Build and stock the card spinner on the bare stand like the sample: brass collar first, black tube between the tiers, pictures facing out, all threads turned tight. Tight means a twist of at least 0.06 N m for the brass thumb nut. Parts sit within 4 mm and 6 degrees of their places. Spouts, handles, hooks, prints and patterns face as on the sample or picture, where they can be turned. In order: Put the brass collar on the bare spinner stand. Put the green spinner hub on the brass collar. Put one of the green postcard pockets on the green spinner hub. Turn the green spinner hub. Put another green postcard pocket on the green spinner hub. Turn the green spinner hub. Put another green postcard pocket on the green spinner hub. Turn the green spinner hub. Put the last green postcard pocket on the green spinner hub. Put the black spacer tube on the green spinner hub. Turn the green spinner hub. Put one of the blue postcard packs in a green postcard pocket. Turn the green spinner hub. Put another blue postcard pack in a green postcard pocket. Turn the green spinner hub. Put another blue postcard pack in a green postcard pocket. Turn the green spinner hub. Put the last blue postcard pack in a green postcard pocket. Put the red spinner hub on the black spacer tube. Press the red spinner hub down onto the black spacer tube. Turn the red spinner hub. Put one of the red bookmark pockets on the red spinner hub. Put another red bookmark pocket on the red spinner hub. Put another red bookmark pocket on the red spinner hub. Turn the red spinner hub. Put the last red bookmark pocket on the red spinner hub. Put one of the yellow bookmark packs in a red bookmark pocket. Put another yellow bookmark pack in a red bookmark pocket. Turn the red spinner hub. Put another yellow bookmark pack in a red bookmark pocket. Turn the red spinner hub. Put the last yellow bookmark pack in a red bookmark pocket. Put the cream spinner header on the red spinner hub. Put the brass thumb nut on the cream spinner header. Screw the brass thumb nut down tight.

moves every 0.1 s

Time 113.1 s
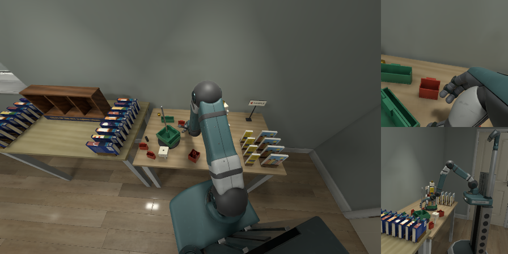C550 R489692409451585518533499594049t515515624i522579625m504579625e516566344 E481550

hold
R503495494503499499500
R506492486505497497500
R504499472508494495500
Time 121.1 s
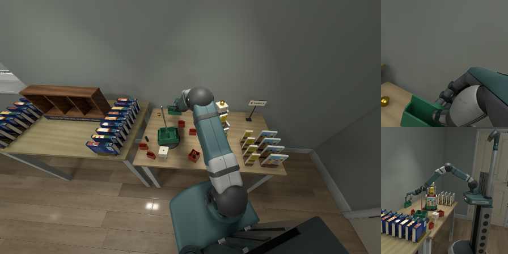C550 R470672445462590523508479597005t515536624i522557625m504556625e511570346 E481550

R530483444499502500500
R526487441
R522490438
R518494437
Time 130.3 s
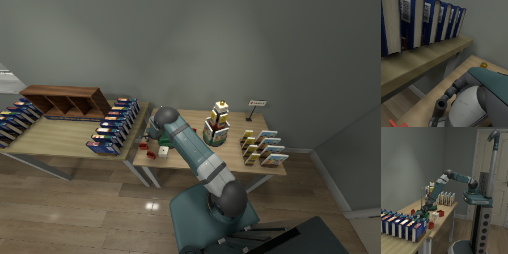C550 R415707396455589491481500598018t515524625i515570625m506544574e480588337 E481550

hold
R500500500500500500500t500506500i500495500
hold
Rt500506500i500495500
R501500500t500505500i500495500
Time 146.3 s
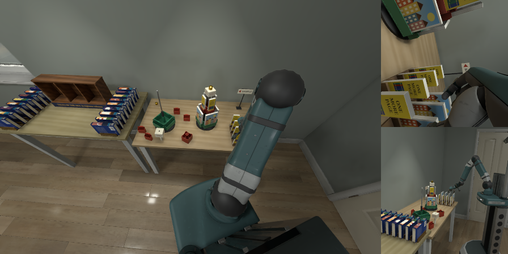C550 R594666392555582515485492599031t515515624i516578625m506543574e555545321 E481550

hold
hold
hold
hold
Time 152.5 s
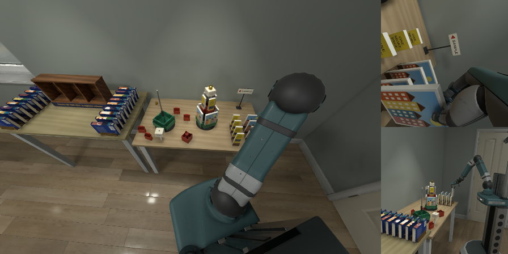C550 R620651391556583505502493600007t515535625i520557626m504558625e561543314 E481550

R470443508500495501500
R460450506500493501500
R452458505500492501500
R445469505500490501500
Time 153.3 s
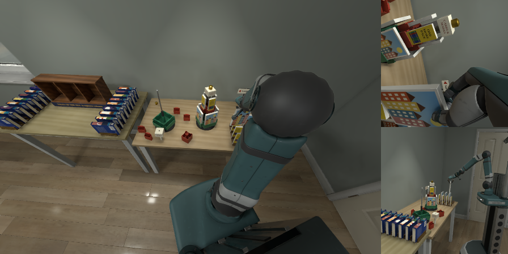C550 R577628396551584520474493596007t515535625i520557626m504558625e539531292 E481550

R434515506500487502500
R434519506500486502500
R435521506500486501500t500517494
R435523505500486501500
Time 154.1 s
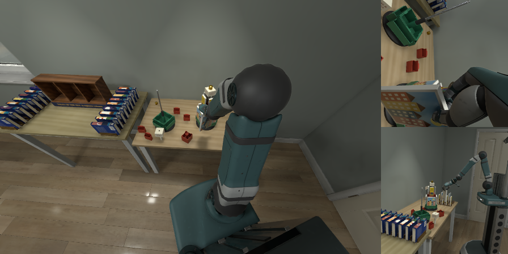C550 R526646400537586536440492579007t515535625i520557626m504558625e532533302 E481550

R436524512500487501500
R436523515500487501500
R437521518500488501500
R438519521500490502500
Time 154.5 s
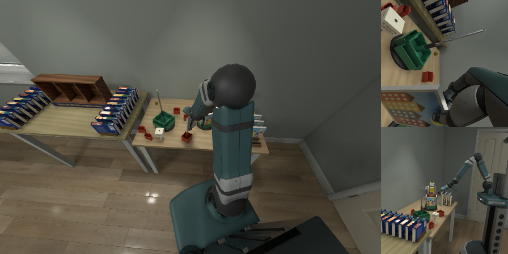C550 R501655407529586542427492568007t515535625i520557626m504558625e524539315 E481550

R438517524500491502500
R439514528500491501500
R441511530500492501500
R447507530500494501500
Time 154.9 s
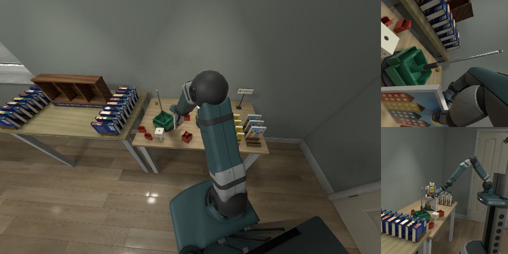C550 R477660419523587544420491559007t515535625i520557626m504558625e514548326 E481550

R454504528500495501500
R465501522500496501500
R476499515
R486499508
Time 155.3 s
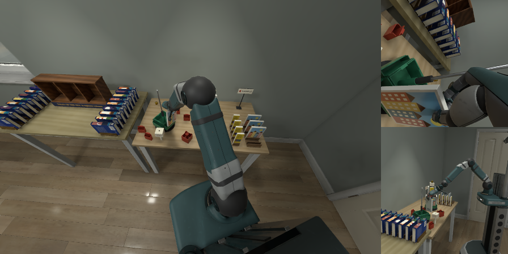C550 R464660428521587544417491556007t515535625i520557626m504558625e508555332 E481550

R494500503
hold
R499499500
hold
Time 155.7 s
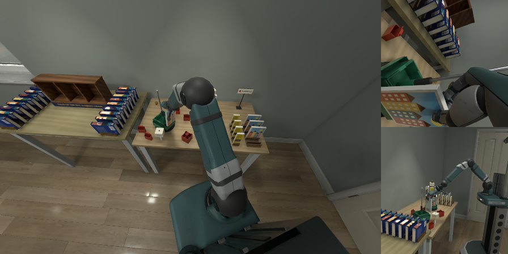C550 R463660428520587545417491556007t515535625i520557626m504558625e507556332 E481550

R497499502500499500500
R493500505499499499500
R490501507499499499500
R489502507499499499500
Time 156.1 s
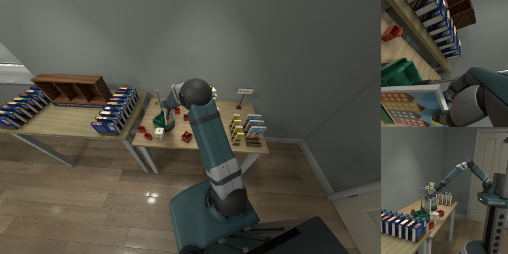C550 R460660430520587544417492555007t515535625i520557626m504558625e506558333 E481550

R492503505
R496505502
R499504502500500500500
R501502503
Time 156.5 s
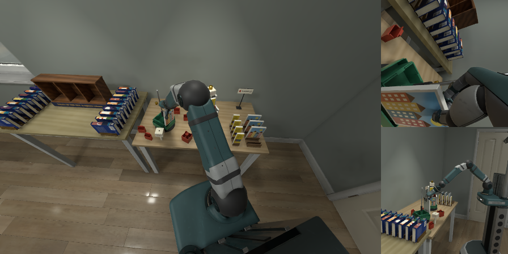C550 R459662432521588544416493554007t515535625i520557626m504558625e505560335 E481550

R502504503
R502507501501500500500
R501507499
R500503499
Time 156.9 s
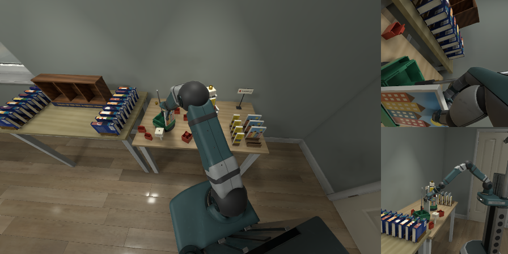C550 R459665432521587544416492554007t515535625i520557626m504558625e504561336 E481550

hold
hold
R500500499500499499500t501518494i500488496m501495499
R499505498501498499500
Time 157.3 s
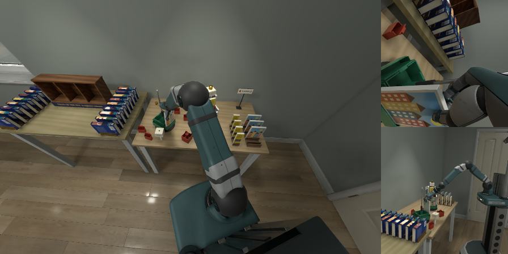C550 R459665432521587545416493553007t515535625i521557626m504558626e504562336 E481550

R499511497503497498500
R499515497504496498500
R499515497504496498500
R499513497
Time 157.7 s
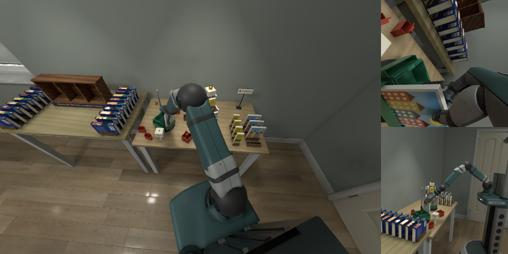C550 R458671431521584550413493549007t515535625i521557626m505558626e503564338 E481550

R500510497501498499500
R500506498
R500502499
R500500500500500500500
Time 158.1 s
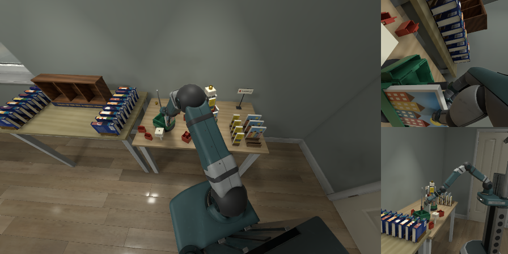C550 R458673431521583551412493548007t515535625i521557626m505558626e502566339 E481550

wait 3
R501500500t500509497i499494498m500497498
Rt499500500i500499500m500499500
Rt500498500i500502500m500502500
Rt500497500i500504500m500505500
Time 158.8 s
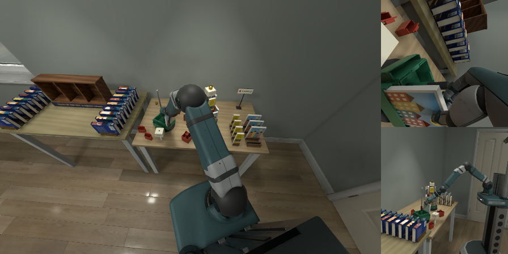C550 R458673431521583551412493548010t515533625i521558626m505558626e502566339 E481550

Rt500491499i500511499m500511499
Rt500480499i500521499m500516499
Rt500484500i500517500m500515500
Rt500491500
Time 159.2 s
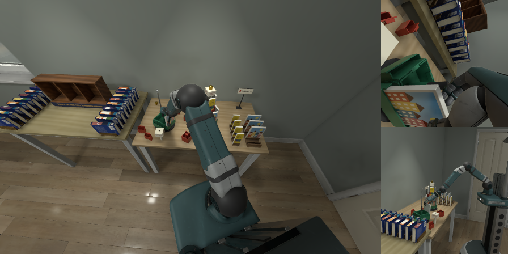C550 R458673431521583551412493548043t515517625i521576626m505575625e502566339 E481550

Ri500502500
hold
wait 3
R500499500
hold
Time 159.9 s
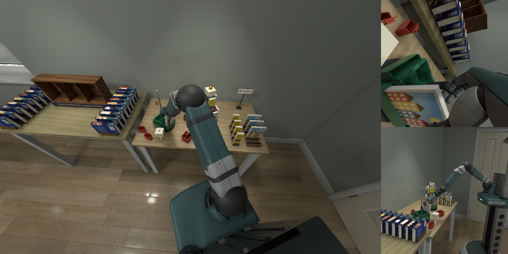C550 R458673431521583551412493548048t515515625i521578626m504578626e502566339 E481550

hold
R500494500
R500482500
R494475492501500502500
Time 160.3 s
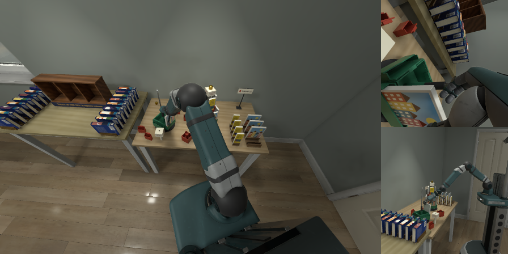C550 R458670431521583551412493548048t515515625i521578626m504578626e503564337 E481550

R482475477502499506500
R474487464503500511500
R474507456503502517500
R483527460503505521500
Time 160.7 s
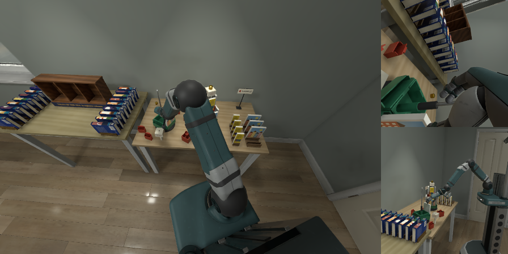C550 R449665418509584554415478548048t515515625i521578626m504578626e501557331 E481550

R495540469503507523500
R508546479503509524500
R519549487503511525500
R524547494503511526500
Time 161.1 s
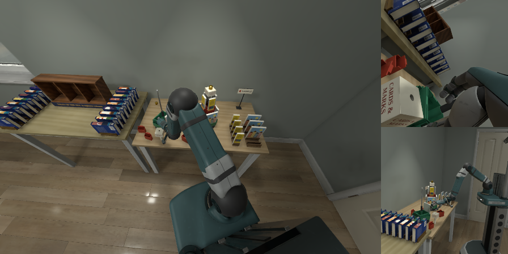C550 R451682408487581557434450556048t515515625i521578626m505578626e495570339 E481550

R524541498504510526500
R517532502504508524500
R508524505503505520500
R502522507502503514500
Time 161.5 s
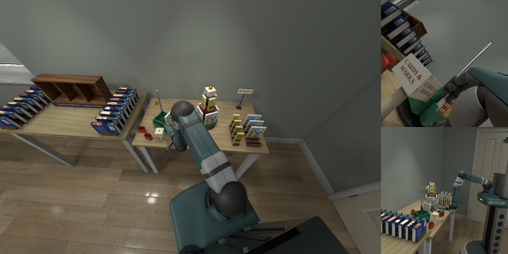C550 R456696408468571563462429560048t515515625i521578626m505578626e494591348 E481550

R499523508
R503518508498502502500
R509508509495503501500
R515500509492504502500
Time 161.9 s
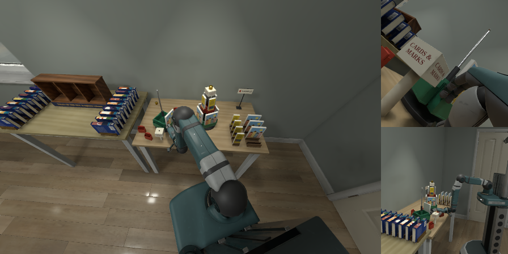C550 R458703412465570562469429563048t515515625i521578626m505578626e495599351 E481550

R517497510489505502500
R518496512487506503500
R517496514487506503500
R516496516488506503500
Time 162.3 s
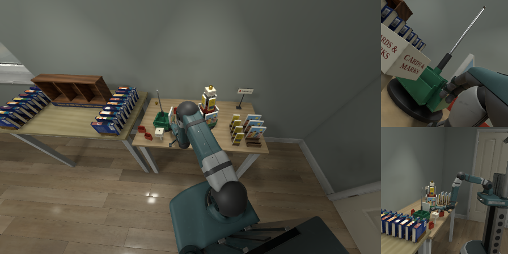C550 R465702416467578552477439576048t515515625i521578626m505578626e500592352 E481550

R514497517488506503500
R512497518488506503500
R510496520488506503500
R508496521488506503500
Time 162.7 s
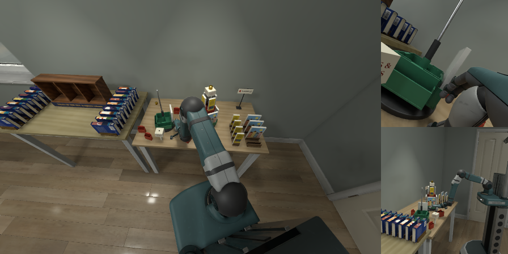C550 R469701423467585541487453587048t515515625i521578625m505578626e504587352 E481550

R507496521489506503500i499501500
R505497521489506503500
R502497521489506503500i500501500
R500496520490505503500
